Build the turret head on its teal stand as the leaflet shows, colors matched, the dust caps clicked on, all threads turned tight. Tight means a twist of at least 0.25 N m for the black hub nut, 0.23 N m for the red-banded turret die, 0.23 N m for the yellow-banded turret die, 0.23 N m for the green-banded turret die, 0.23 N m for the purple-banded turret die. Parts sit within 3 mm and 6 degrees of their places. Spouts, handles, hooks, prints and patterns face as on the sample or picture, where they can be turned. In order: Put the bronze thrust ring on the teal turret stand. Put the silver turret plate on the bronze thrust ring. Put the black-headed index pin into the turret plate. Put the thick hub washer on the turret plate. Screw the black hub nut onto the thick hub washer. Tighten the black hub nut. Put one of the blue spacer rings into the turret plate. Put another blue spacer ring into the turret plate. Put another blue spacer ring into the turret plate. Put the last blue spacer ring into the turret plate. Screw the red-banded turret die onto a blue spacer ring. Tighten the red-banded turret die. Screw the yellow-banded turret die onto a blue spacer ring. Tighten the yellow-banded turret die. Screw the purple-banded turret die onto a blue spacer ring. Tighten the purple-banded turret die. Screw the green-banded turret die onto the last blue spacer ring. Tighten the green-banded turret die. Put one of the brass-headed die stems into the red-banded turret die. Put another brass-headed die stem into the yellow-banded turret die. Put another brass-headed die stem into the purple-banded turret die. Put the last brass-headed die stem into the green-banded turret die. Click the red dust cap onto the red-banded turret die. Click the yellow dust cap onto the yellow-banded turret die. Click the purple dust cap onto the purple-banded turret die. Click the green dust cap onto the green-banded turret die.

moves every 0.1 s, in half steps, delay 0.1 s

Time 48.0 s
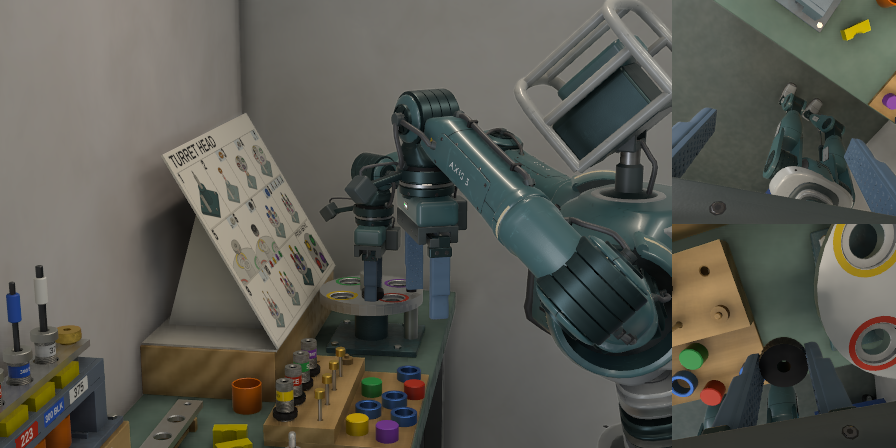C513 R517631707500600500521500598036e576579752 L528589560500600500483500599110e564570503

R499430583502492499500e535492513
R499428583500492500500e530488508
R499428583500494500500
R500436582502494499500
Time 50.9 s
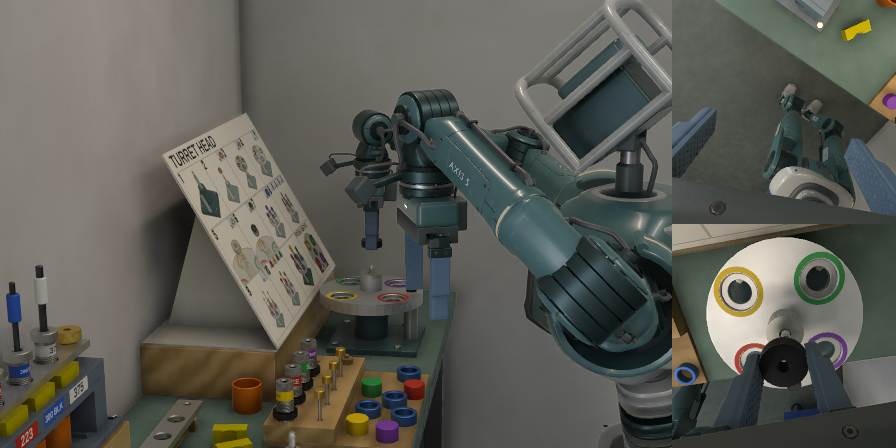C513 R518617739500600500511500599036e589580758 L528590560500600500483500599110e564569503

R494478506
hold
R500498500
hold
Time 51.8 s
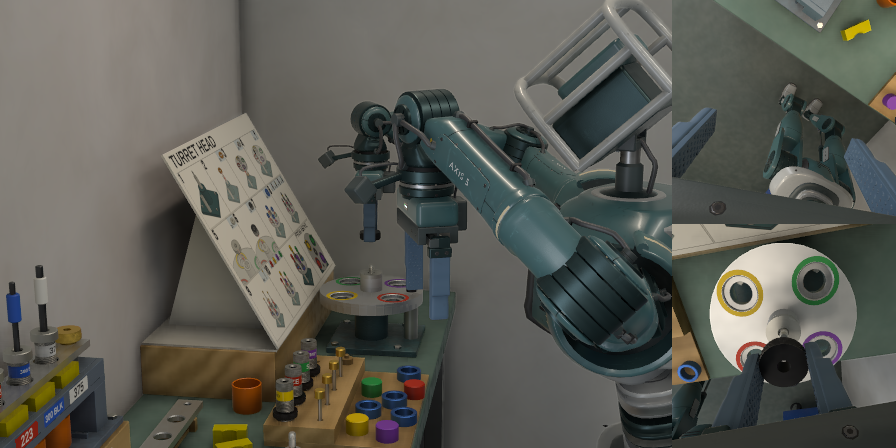C513 R517617740500600500511500599036e588580757 L528590560500600500483500599110e564569503

R503544496
R502532499
R500524500
R500518500e503500501
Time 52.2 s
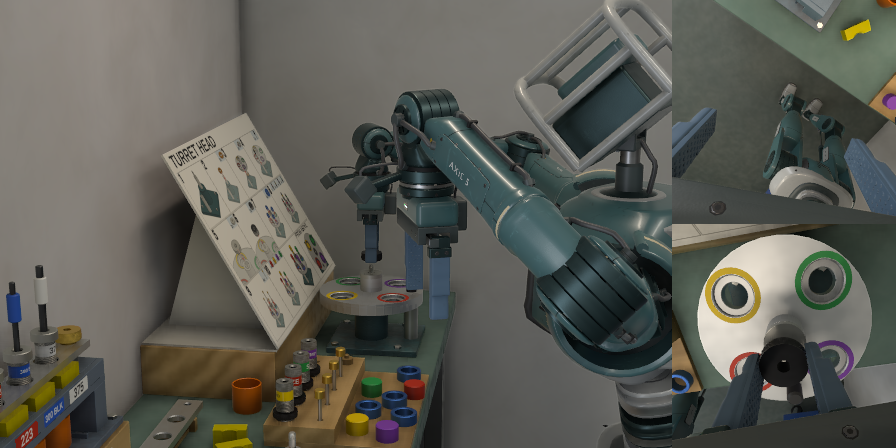C513 R518626739500600500512500599036e589583758 L528590560500600500483500599110e564569503

R500510500e502494499
Re502496499
hold
hold
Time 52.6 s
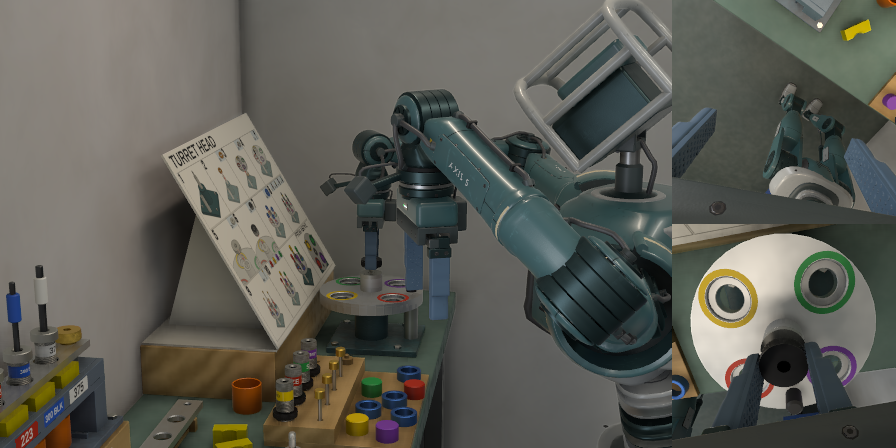C513 R518628739500600500512500599036e590583758 L528590560500600500483500599110e564570503

R501500497499546498500
R501500497498594501500
R503498496498616501500
R503498496498620501500
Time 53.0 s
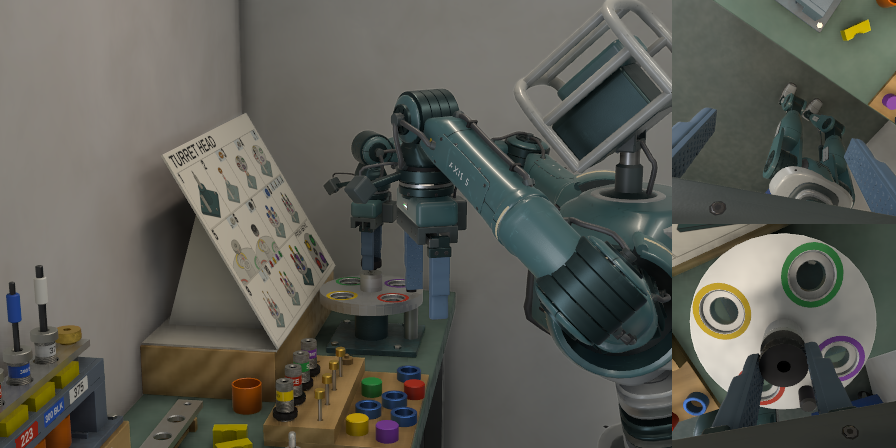C513 R518629739500600500542500591036e589583758 L528590560500600500483500599110e564570503

R503498496497620499500e499492498
R503498498498620501500
R503498498500620500500
R503498498499620498500
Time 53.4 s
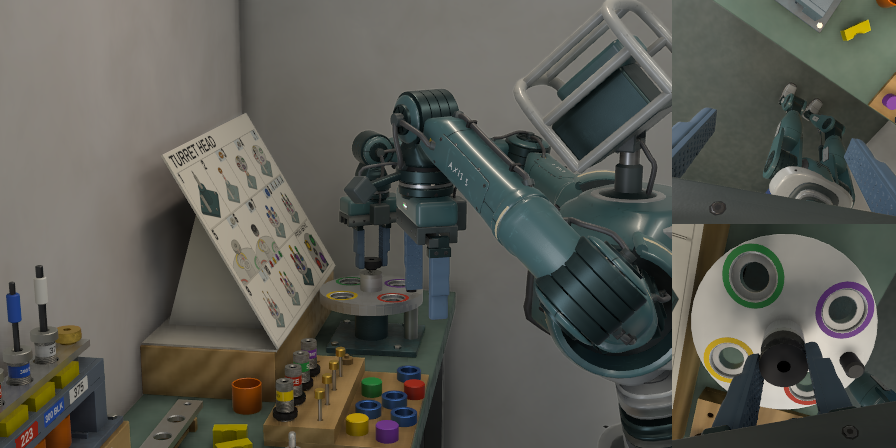C513 R518629739499600500596501528036e590582758 L528590560500600500483500599110e564570503

R503500498497620499500e499492498
R503500498498620501500
R503498498500618500500
R505496497500620500500
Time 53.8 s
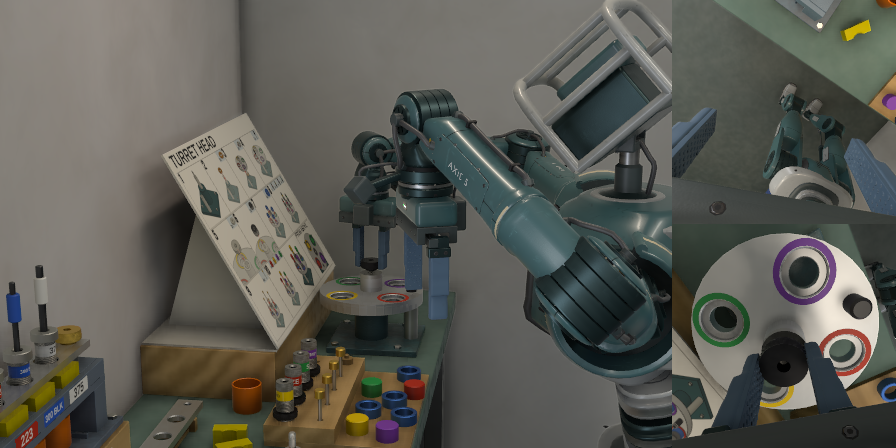C513 R517629739500600500584500446036e590581758 L528590560500600500483500599110e564570503

R505496497498620501500
R505496497498618501500e502492499
R505496497498620501500
R505496497498620501500
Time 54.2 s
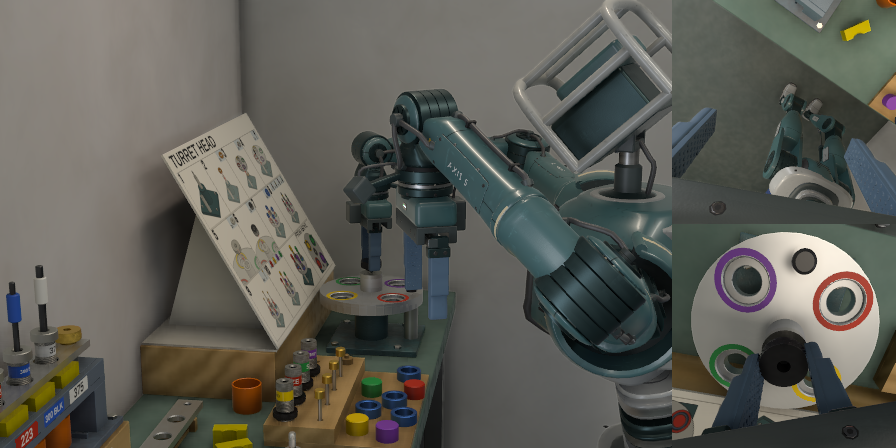C513 R517629740500600500514500401036e590581758 L528590560500600500483500599110e564570503

R505496497498618501500
R505496497498620501500e502494499
R505496497498620501500
R504496495498620501500
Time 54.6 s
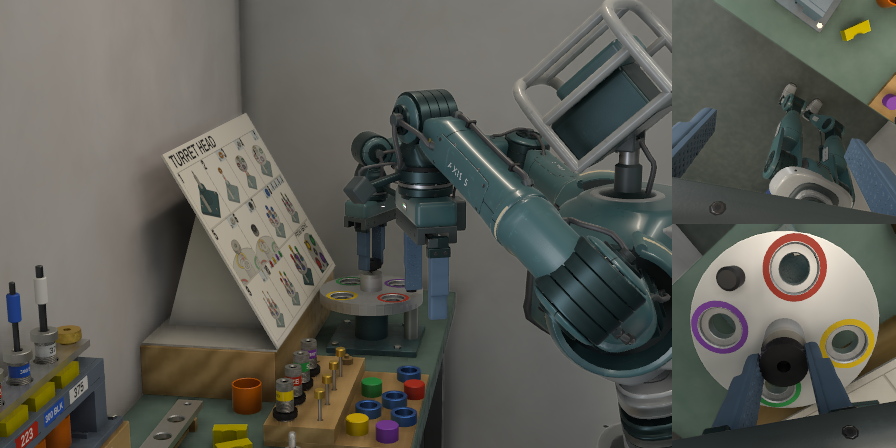C513 R517629740500600501435501424036e590580758 L528590560500600500483500599110e564570503

R504496495498620501500
R504496495497620502500e504492500
R504496495497620504500
R504496495499620503500
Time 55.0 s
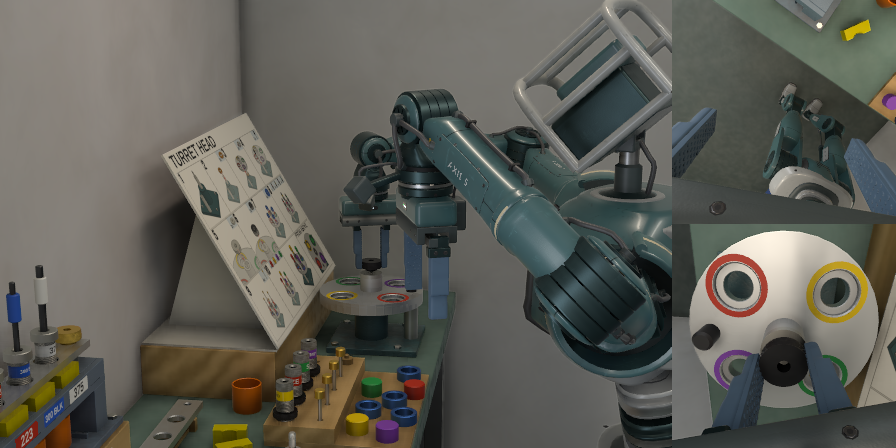C513 R518629740501600501400501500036e590579758 L528590560500600500483500599110e564569503

R504496495499620503500
R504496495499612503500
R503496496499572503500e504494500
hold
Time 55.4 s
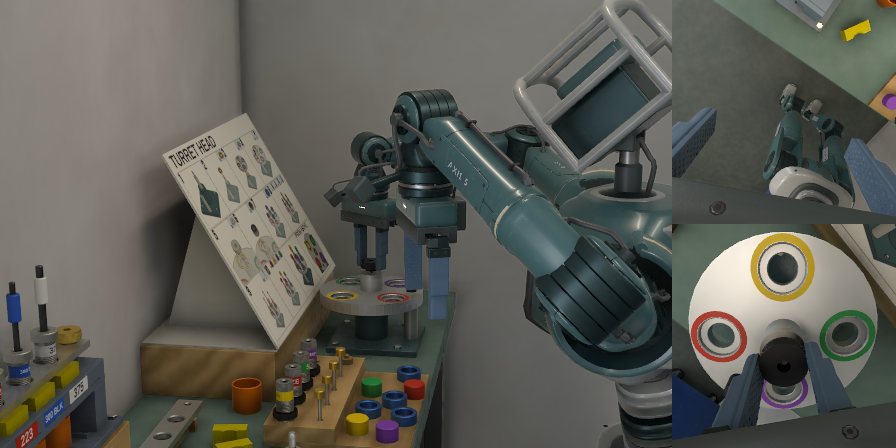C513 R518629740501600500433501575036e590579758 L528590560500600500483500599110e564569503

hold
hold
R502498499500500500500
hold
hold
hold
R500500500
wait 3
R502498499500450500511
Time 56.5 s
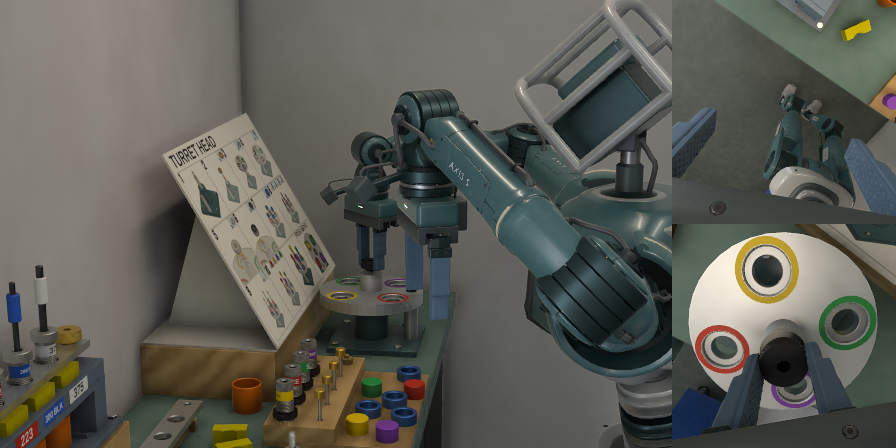C513 R518629740501600500443501582036e590578757 L528590560500600500483500599110e564569503

R503496498500400500500
R503498496500378500500
R502500499500378500500e503500501
R500500500502374499500
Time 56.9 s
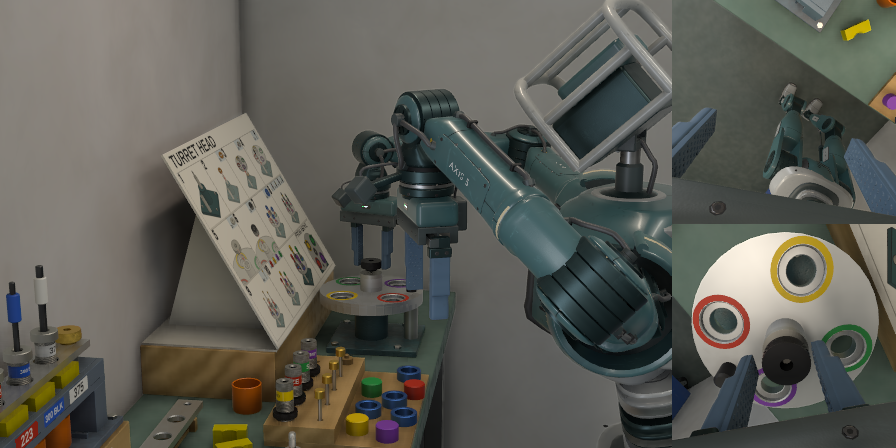C513 R518629739500600500408500539047e590579758 L528590560500600500483500599110e564569503

R500498500502376499500
R500500500500376500500
R500500500500376500500
R500500500500376500500e500500500
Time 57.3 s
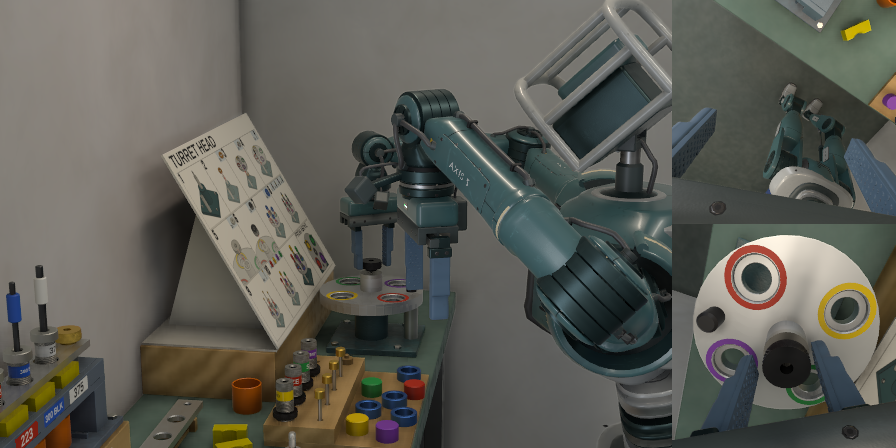C513 R518629739500600500412500452047e590580758 L528590560500600500483500599110e564569503

R500500500502376499500
R498500501500376500500
R500500500500376500500
R500500500500376500500e500500500
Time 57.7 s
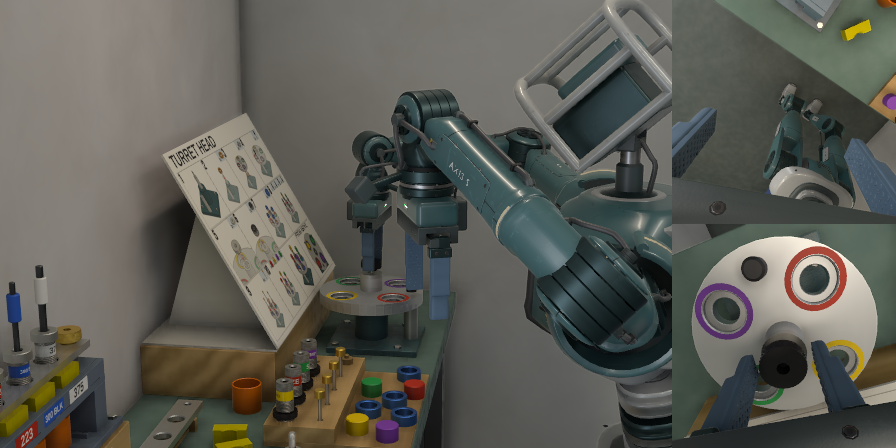C513 R518629739500600500482500402047e590581758 L528590560500600500483500599110e564569503

R500500500502376499500
R500500500502376499500
R500500500500374500500
R500500500499376498500
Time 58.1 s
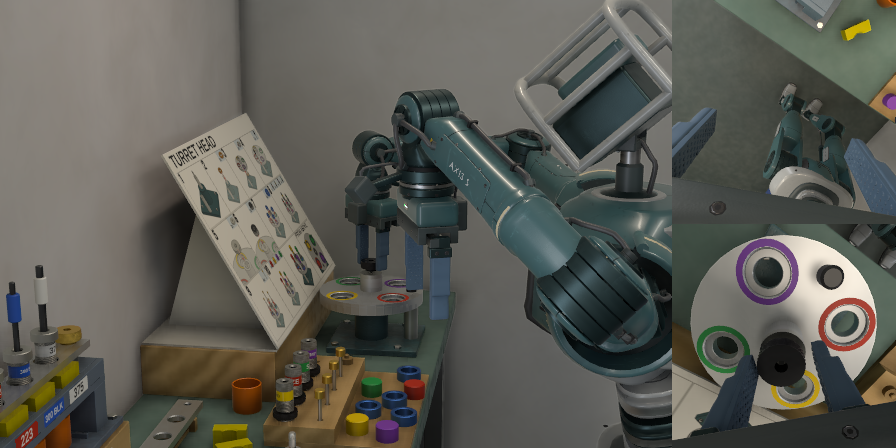C513 R518629739500600500566500425047e590581758 L528590560500600500483500599110e564569503

R500500500502376499500e500500500
R500500500502378499500
R500500500500376500500
R500502500500376500500e500500500
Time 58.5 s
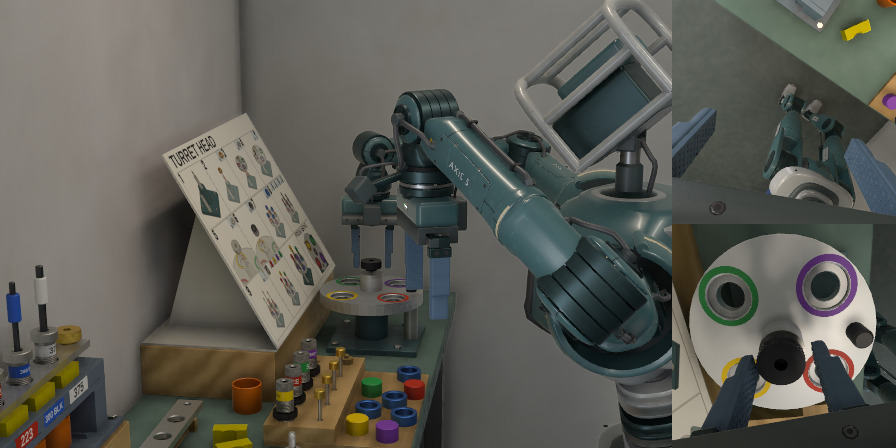C513 R518629739500600500600500505047e590582758 L528590560500600500483500599110e564569503

R500500500500376500500
R499498498502376499500
R500500500502392499482
R500500500500474500500
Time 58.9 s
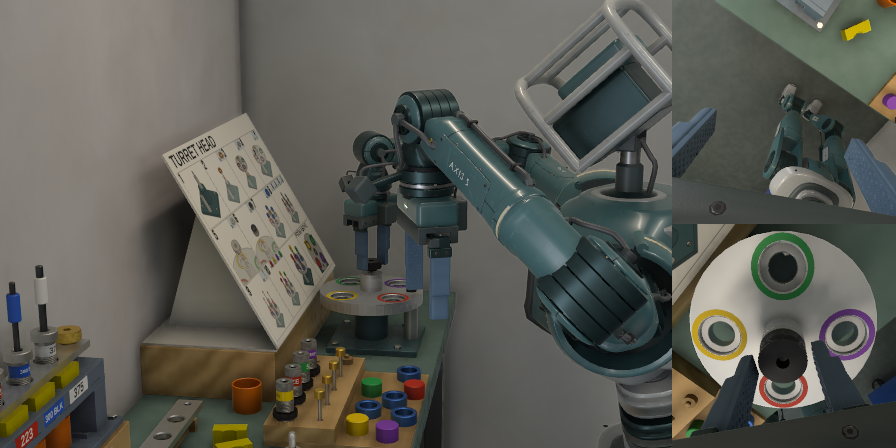C513 R518629739500600500559500580047e590583758 L528590560500600500483500599110e564569503

R500502500500566500500e502492499
R500500500500616500500
R500500500498624501500
R500500500498624501500
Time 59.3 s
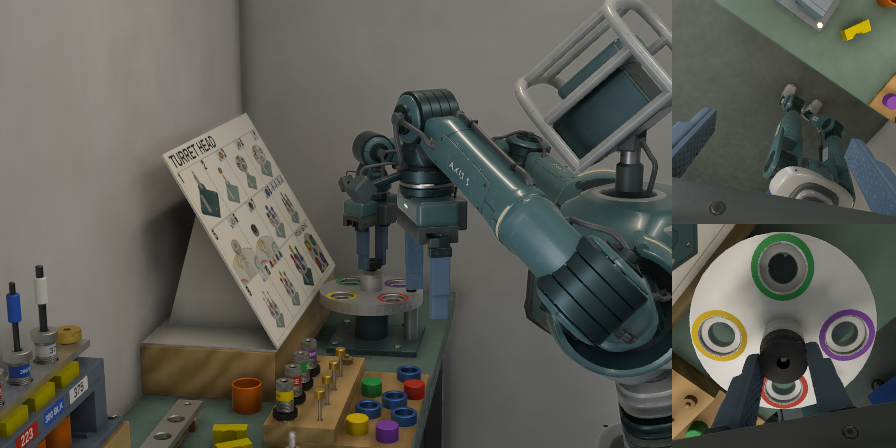C513 R518629739500600500576500565036e590582758 L528590560500600500483500599110e564569503

R501500502498624501500
R503500501500626500490e502494499
R503500501500624500500
R504500503501626502500
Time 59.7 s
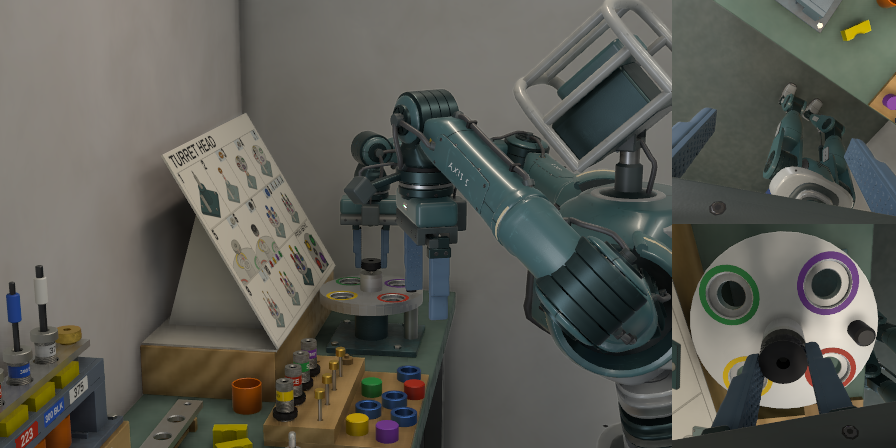C513 R517629739500600500598500482036e589582758 L528590560500600500483500599110e564569503

R505500502501626502500
R507500501501624502500e507492501
R507500501500622500500
R509500500500624500500
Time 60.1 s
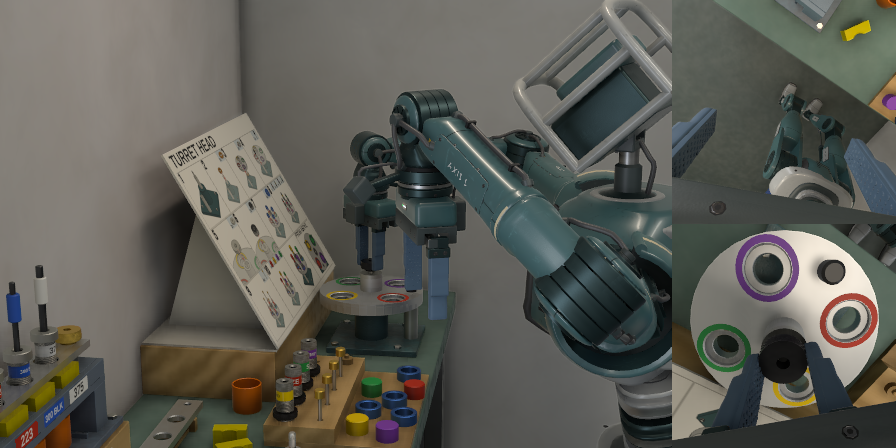C513 R517629739500600500547500412036e589581758 L528590560500600500483500599110e564569503

R508500498500626500500
R508500498499624498500
R507500496497624499500e502492499
R507500496497624499500
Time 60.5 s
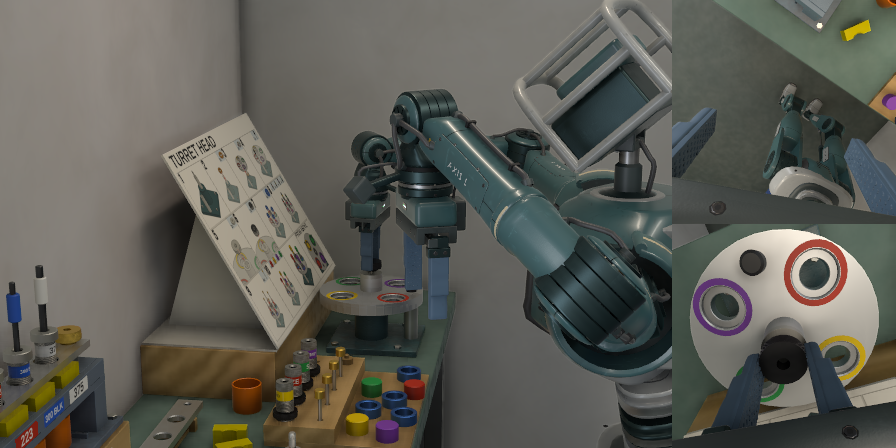C513 R517629740499600501460500408036e590581758 L528590560500600500483500599110e564569503

R507500496497624499500
R506500494497624499500
R506500494498622501500e504496500
R506500494497624502500e504494500
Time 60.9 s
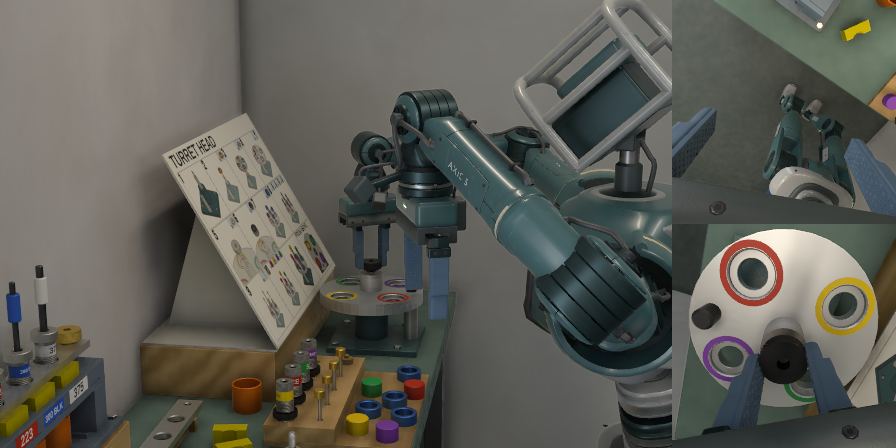C513 R517629740500600501404501474036e590580758 L528590560500600500483500599110e564569503

R503500494497624502500e504494500
R503500494499624503500
R503500494499616503500
R502500495499574503500
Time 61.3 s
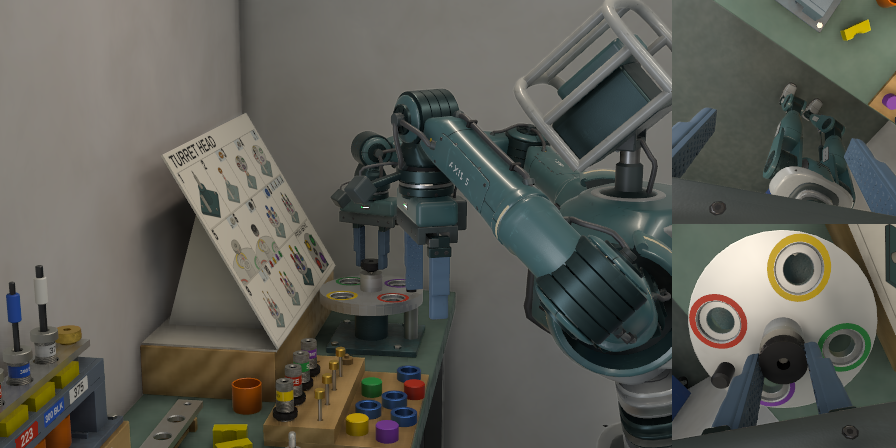C513 R518629740501600500419500559036e590578757 L528590560500600500483500599110e564569503

R502500495499528503500
hold
R502500495500500500500
hold
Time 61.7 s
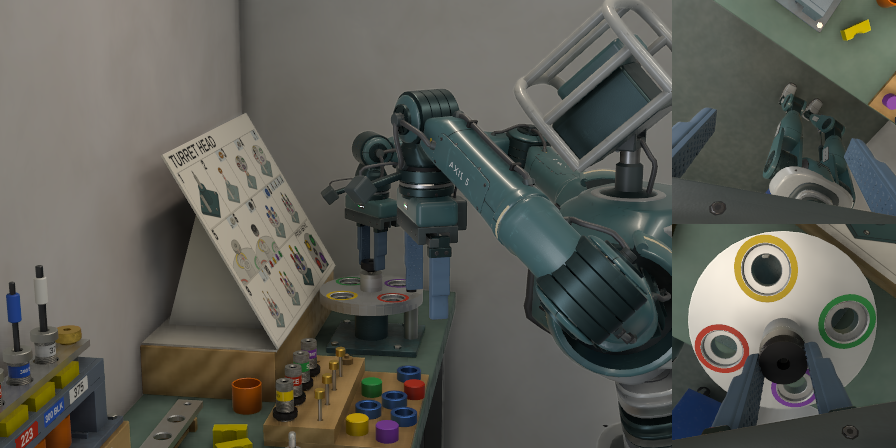C513 R518629740500600500443500582036e590579758 L528590560500600500483500599110e564569503

R500500500
hold
hold
hold
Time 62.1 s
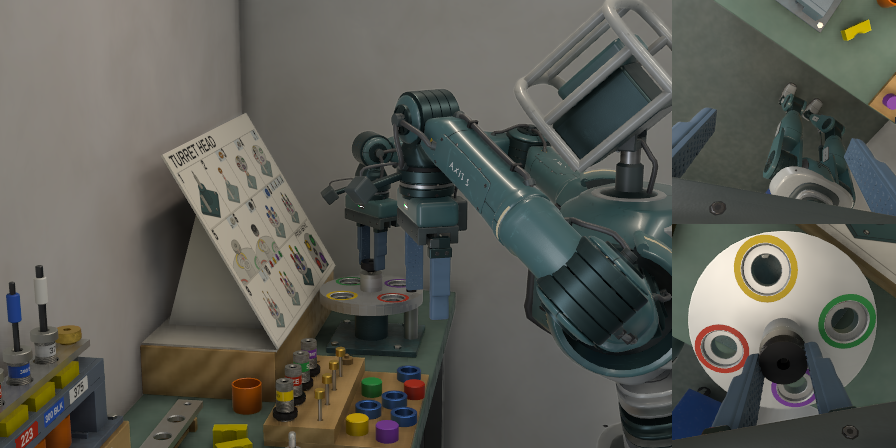C513 R518629740500600500443500582036e590579758 L528590560500600500483500599110e564569503

R501500497500448500511
R502500495500400500500
R501500497502378499500
R500500500502376499500e500500500
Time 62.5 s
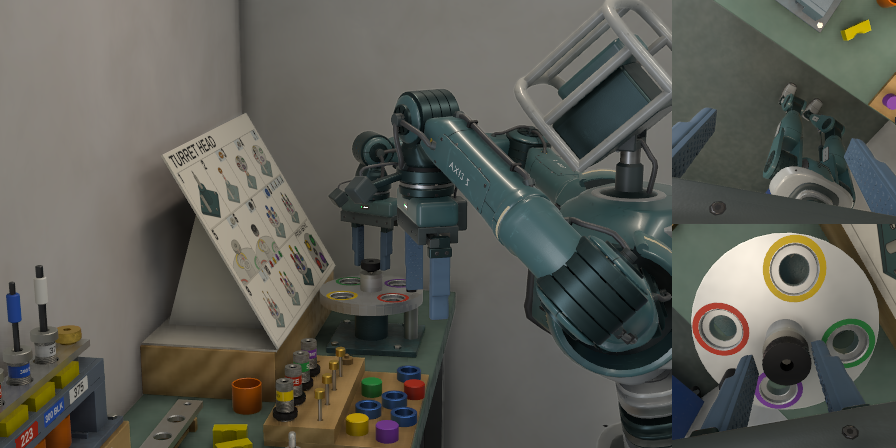C513 R518629739500600500413500549047e590579758 L528590560500600500483500599110e564569503

R500500500500376500500
R500500500500376500500
R500500500502376499500
R500500500502374499500e500500500
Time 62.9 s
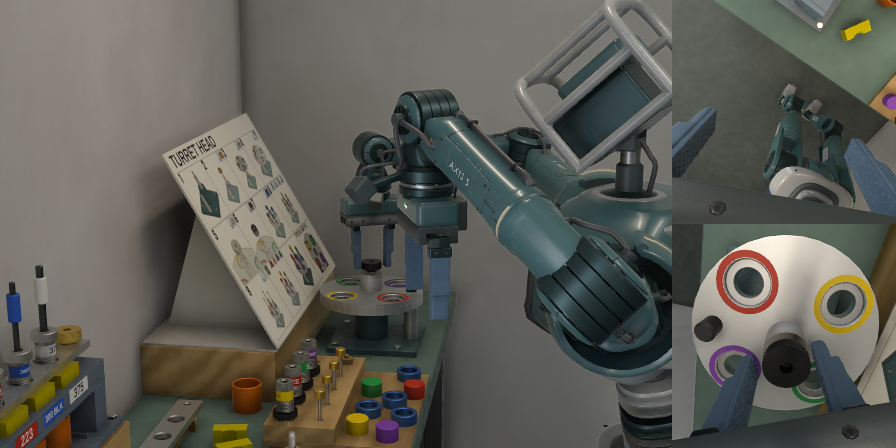C513 R518629739500600500407500463047e590580758 L528590560500600500483500599110e564569503

R500500500500374500500
R500500500500376500500
R500500500502376499500
R500500500502376499500e500500500
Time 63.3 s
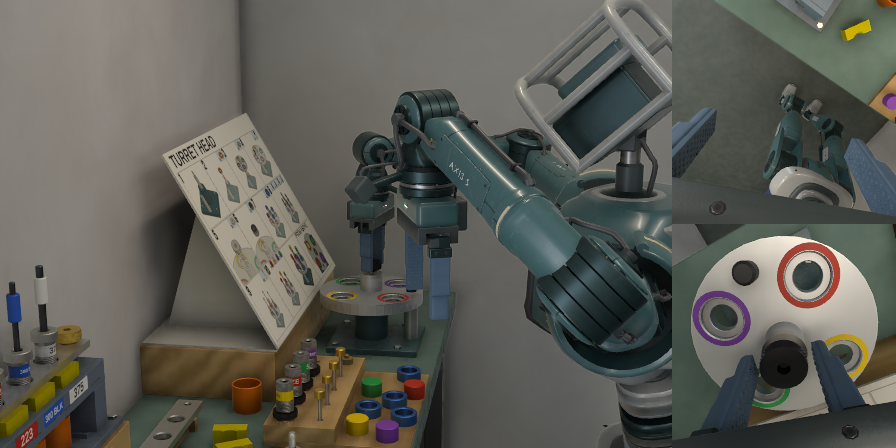C513 R518629739500600500472500404047e590581758 L528590560500600500483500599110e564569503

R500500500500376500500
R500500500500376500500
R500502500502376499500
R500500500502376499500e497500499
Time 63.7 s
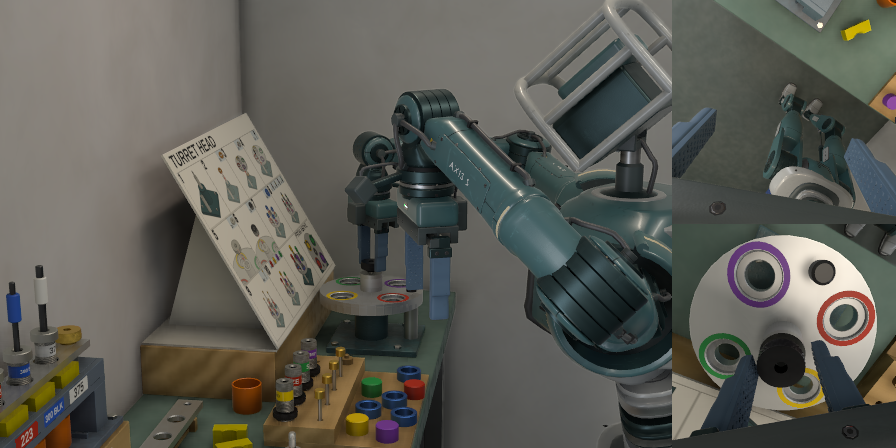C513 R518629739500600500557500418047e590582758 L528590560500600500483500599110e564569503

R500500500501374497500
R500498500500378500500
R500500500500376500500
R500500500502376499500e500500500
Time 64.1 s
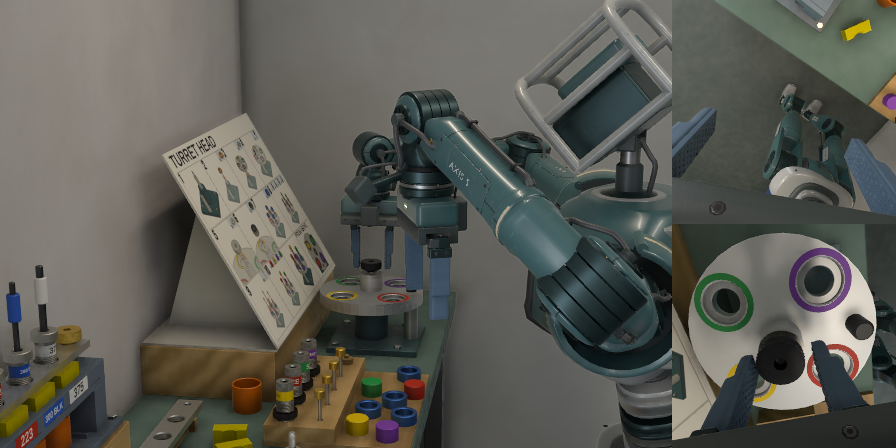C513 R518629739500600500600500493047e590583758 L528590560500600500483500599110e564569503

R500502500502376499500
R499500498500374500500
R500500500499378498500
R500500500502394499482e497498499
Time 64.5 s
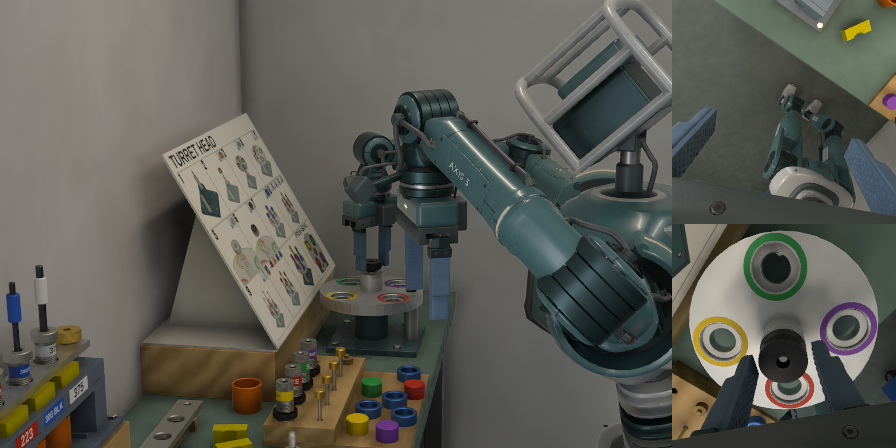C513 R518629739499600500567501574047e590583758 L528590560500600500483500599110e564569503

R500500500502474499500
R500500500500566500500
R499500498498614501500
R500500500498624501500e502494499
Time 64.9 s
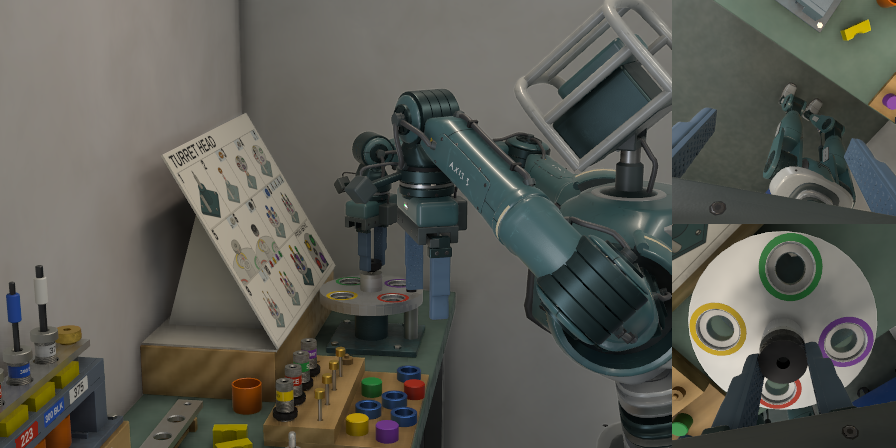C513 R518629739500600500568500573036e590583758 L528590560500600500483500599110e564569503

R500500500498624501500
R501500502499626503490
R501500502499626503500
R503500501499626503500e505498502
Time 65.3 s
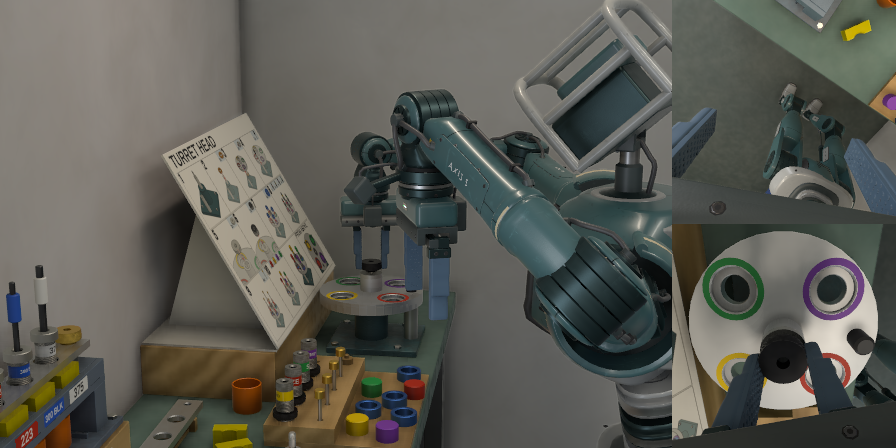C513 R518629739501600500600499493036e589583758 L528590560500600500483500599110e564569503

R504500503499624503500
R505500502501624502500
R507500501501626502500e504494500
R507500501500624500500
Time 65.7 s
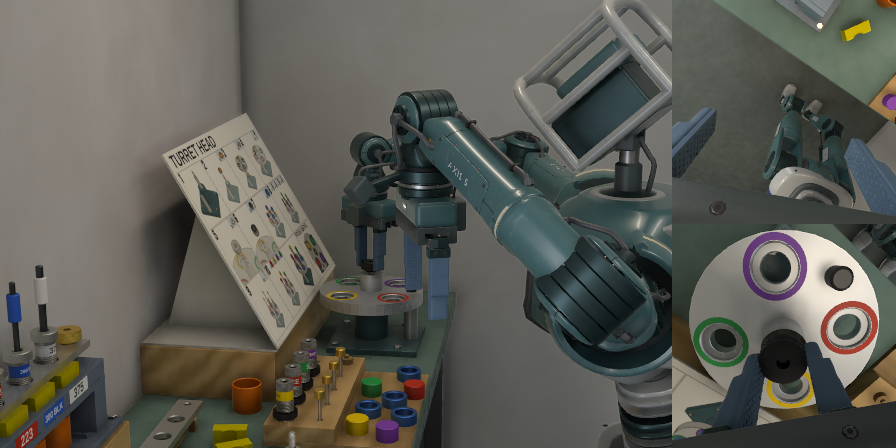C513 R517629739500600500556500417036e589582758 L528590560500600500483500599110e564569503

R509500500500624500500
R508500498500624500500
R510500497499622498500e502494499
R510500497499622498500e502492499
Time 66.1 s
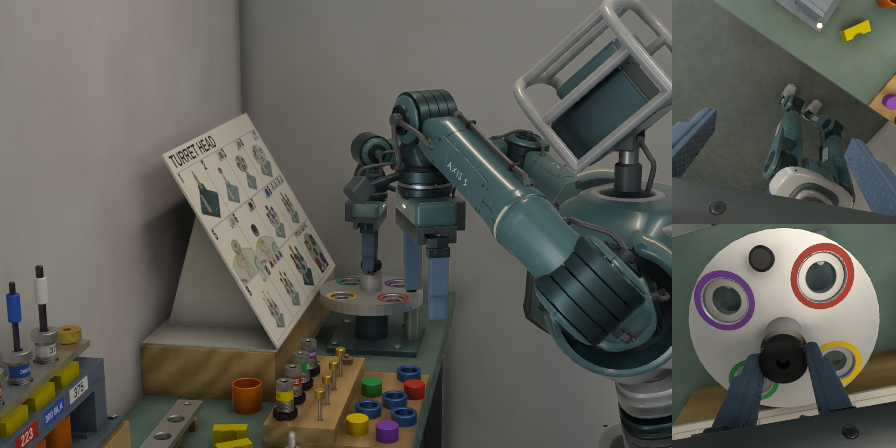C513 R517629740499600500471500404036e590582758 L528590560500600500483500599110e564569503

R509500495497626499500e502492499
R508500493497624499500
R508500493498624501500
R507500492498622501500
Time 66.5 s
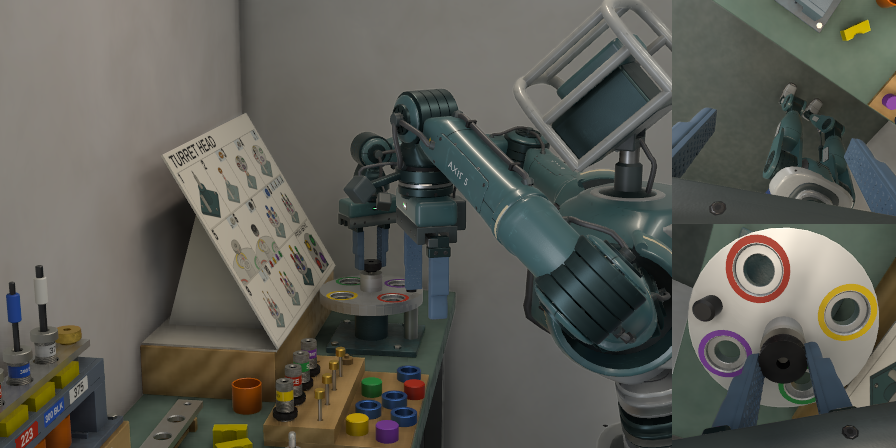C513 R517629740500600501407501464036e590580758 L528590560500600500483500599110e564569503

R505500493497622502500
R505500493497624502500e504494500
R502500492497624504500
R502500492499616503500
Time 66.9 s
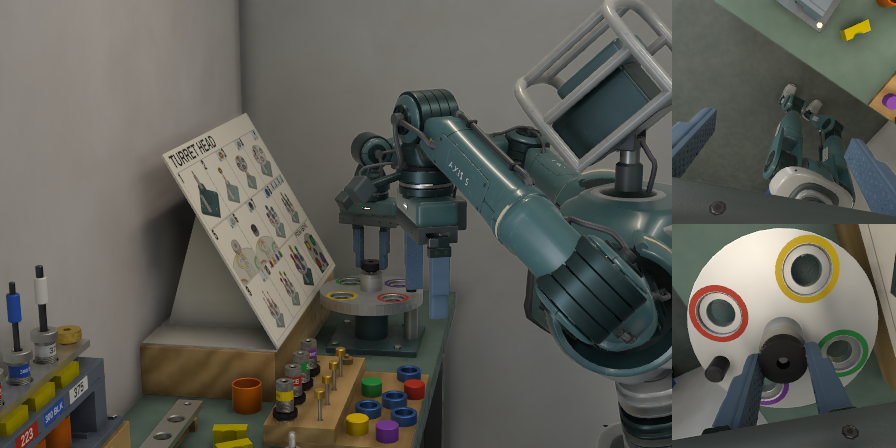C513 R518629740501600500413501550036e590580758 L528590560500600500483500599110e564569503

R501500493499574503500
hold
hold
hold
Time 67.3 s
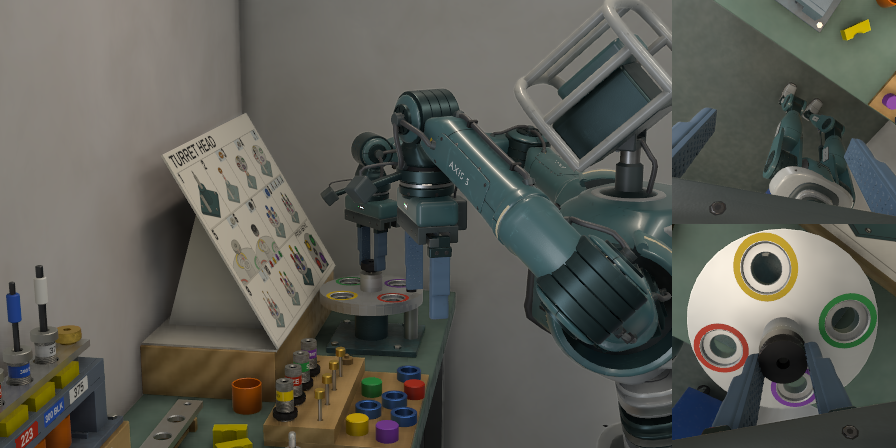C513 R518629740501600500443501582036e590579758 L528590560500600500483500599110e564569503

R499500498500500500500
hold
hold
hold
R500500500500500500500
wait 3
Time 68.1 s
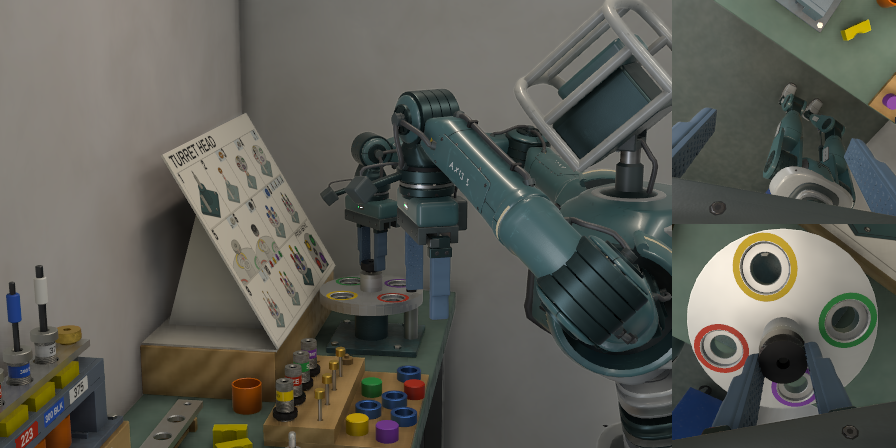C513 R518629740501600500444501583036e590579758 L528590560500600500483500599110e564569503

R498500497499448503511
R500500496501398502500
R500500496500376500500
R501500497502376499500e500500500
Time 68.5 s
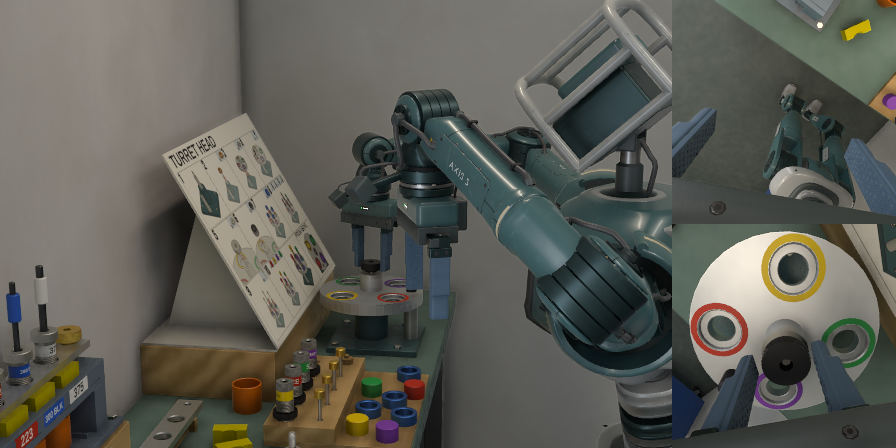C513 R518629739500600500413500549047e590580758 L528590560500600500483500599110e564569503

R500500500500374500500
R500498500500376500500
R501500502502376499500
R500500500502376499500e500500500
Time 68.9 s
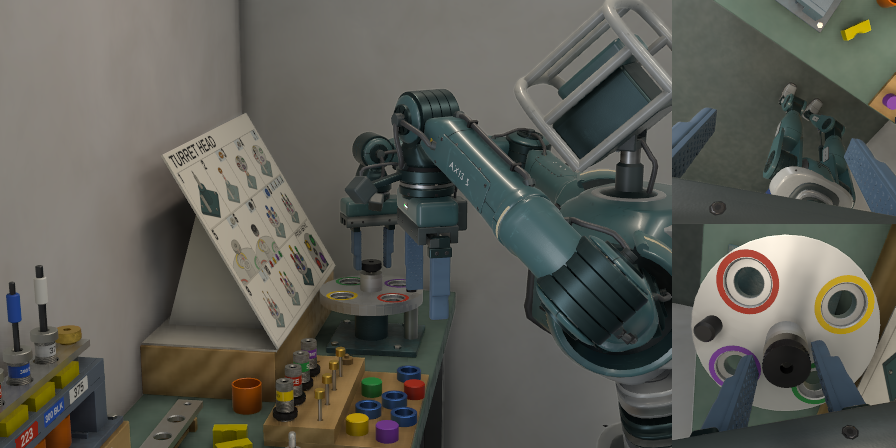C513 R518629739500600500407500463047e590581758 L528590560500600500483500599110e564569503

R500500500500374500500
R500500500500376500500
R500502500502376499500
R500500500502376499500e497500499
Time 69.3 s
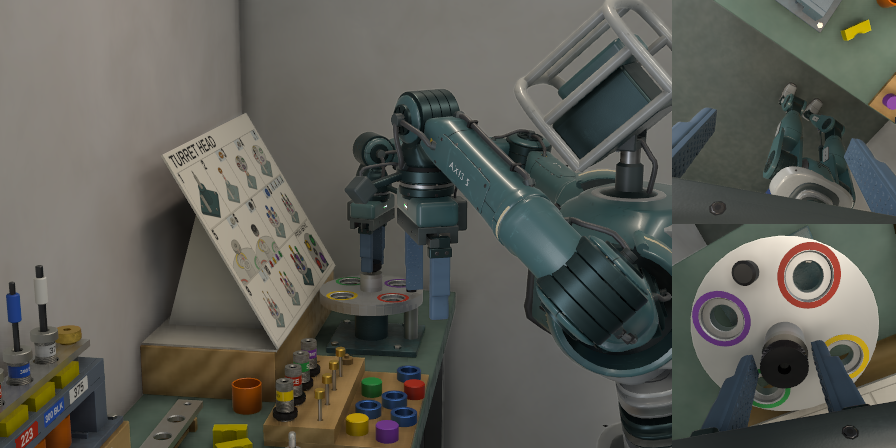C513 R518629739500600500471500404047e590582758 L528590560500600500483500599110e564569503

R500500500502374499500
R500500500500374500500
R500500500499376498500
R500500500501376497500e497498499
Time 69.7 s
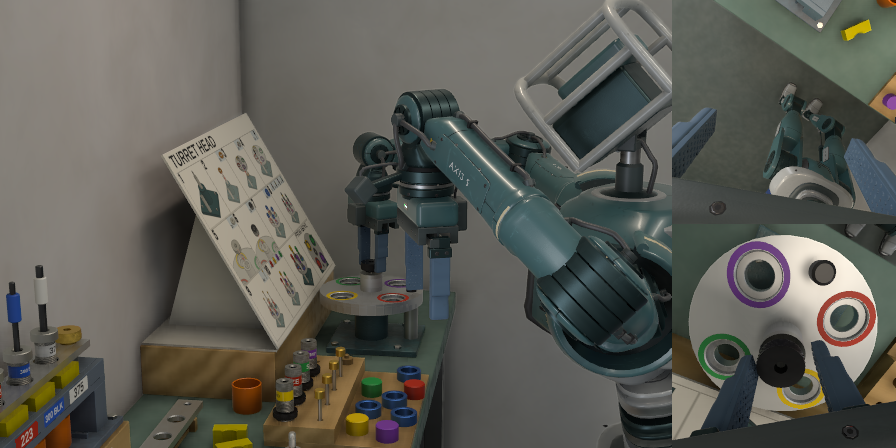C513 R518629739500600500557500418047e590583758 L528590560500600500483500599110e564569503

R497500499502376499500
R499500498500378500500
R500500500500376500500
R501500502500376500500
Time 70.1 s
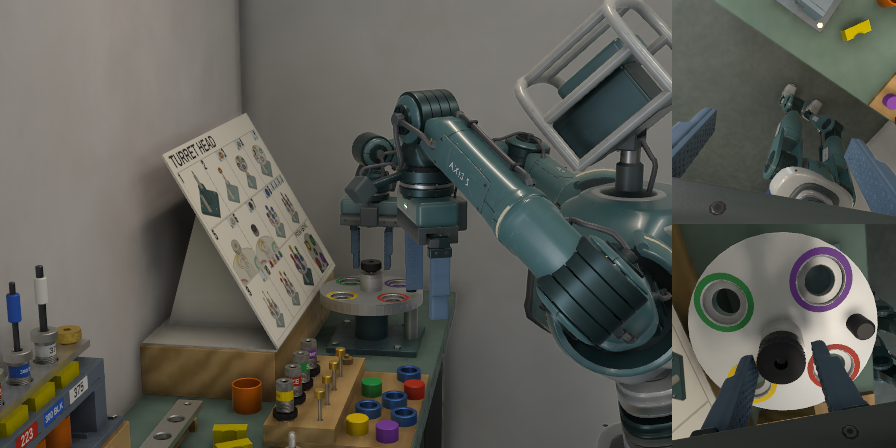C513 R518629739500600500600500493047e589583758 L528590560500600500483500599110e564569503

R500500500500376500500e500500500
R500500500502376499500
R500500500502374499500
R500500500502392499482
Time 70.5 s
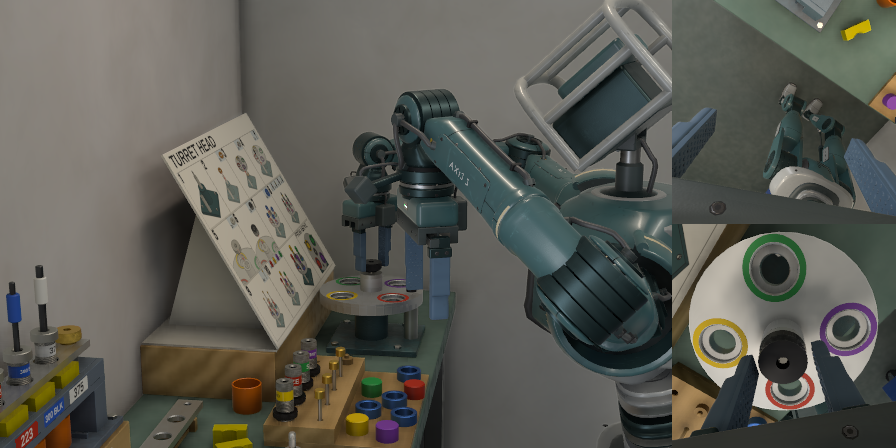C513 R518629739500600500568500573047e590584759 L528590560500600500483500599110e564569503

R500500500500476500500e502494499
R500500500500564500500
R499500498498614501500
R500500500498624501500
